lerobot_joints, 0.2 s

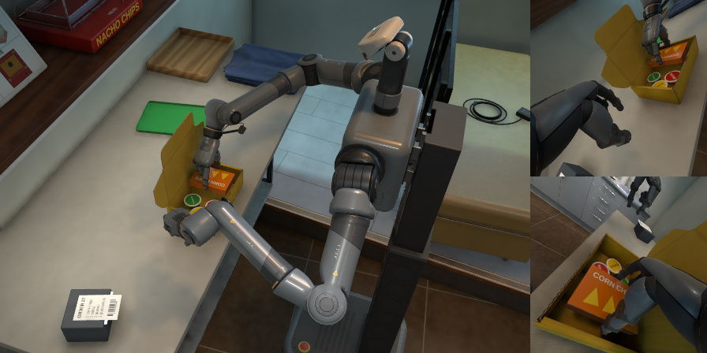R joints 60 41 -67 94 89 -51 -29, 560 15 960, 0 0 -100, 10 100 0, 57, tips 16 -4 124, 28 92 126, 6 45 63, -13 42 57. L joints -10 55 9 126 70 -61 -13, 501 328 1038, 15 -10 -98, -81 56 -18, 24, tips 17 -18 124, 26 -74 125, 6 -44 75, -13 -41 67. Torso joints 752. Base. Camera -14 1153 2205, 23 -68 -70, -94 -34 2
{"right_j1.pos": 60.0, "right_j2.pos": 41.5, "right_j3.pos": -67.1, "right_j4.pos": 93.7, "right_j5.pos": 88.8, "right_j6.pos": -51.4, "right_j7.pos": -29.3, "right_grip.pos": 59, "right_thumb_x.pos": 16.3, "right_thumb_y.pos": -4.5, "right_thumb_z.pos": 124.1, "right_index_x.pos": 27.7, "right_index_y.pos": 92.0, "right_index_z.pos": 125.8, "right_middle_x.pos": 5.6, "right_middle_y.pos": 45.1, "right_middle_z.pos": 63.4, "right_ring_x.pos": -13.5, "right_ring_y.pos": 41.9, "right_ring_z.pos": 56.9, "left_j1.pos": -10.3, "left_j2.pos": 55.4, "left_j3.pos": 9.3, "left_j4.pos": 125.8, "left_j5.pos": 70.2, "left_j6.pos": -60.6, "left_j7.pos": -13.5, "left_grip.pos": 25, "left_thumb_x.pos": 17.1, "left_thumb_y.pos": -18.3, "left_thumb_z.pos": 123.7, "left_index_x.pos": 26.0, "left_index_y.pos": -74.3, "left_index_z.pos": 125.0, "left_middle_x.pos": 5.6, "left_middle_y.pos": -44.0, "left_middle_z.pos": 74.6, "left_ring_x.pos": -13.1, "left_ring_y.pos": -40.7, "left_ring_z.pos": 66.7, "t1.pos": 752.5, "forward.pos": 0.0, "left.pos": 0.0, "turn_left.pos": 0.0}

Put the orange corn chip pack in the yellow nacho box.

{"right_j1.pos": 58.2, "right_j2.pos": 39.8, "right_j3.pos": -68.3, "right_j4.pos": 91.5, "right_j5.pos": 87.1, "right_j6.pos": -49.5, "right_j7.pos": -30.9, "right_grip.pos": 43, "right_thumb_x.pos": 16.6, "right_thumb_y.pos": 1.6, "right_thumb_z.pos": 125.8, "right_index_x.pos": 26.8, "right_index_y.pos": 85.7, "right_index_z.pos": 126.4, "right_middle_x.pos": 5.6, "right_middle_y.pos": 45.2, "right_middle_z.pos": 63.3, "right_ring_x.pos": -13.2, "right_ring_y.pos": 41.2, "right_ring_z.pos": 57.6, "left_j1.pos": -10.4, "left_j2.pos": 55.4, "left_j3.pos": 9.4, "left_j4.pos": 125.7, "left_j5.pos": 70.3, "left_j6.pos": -60.6, "left_j7.pos": -13.6, "left_grip.pos": 25, "left_thumb_x.pos": 17.2, "left_thumb_y.pos": -18.2, "left_thumb_z.pos": 123.7, "left_index_x.pos": 26.2, "left_index_y.pos": -74.4, "left_index_z.pos": 125.0, "left_middle_x.pos": 5.6, "left_middle_y.pos": -44.1, "left_middle_z.pos": 74.5, "left_ring_x.pos": -13.2, "left_ring_y.pos": -40.6, "left_ring_z.pos": 66.8, "t1.pos": 752.6, "forward.pos": 0.1, "left.pos": 0.0, "turn_left.pos": 0.0}
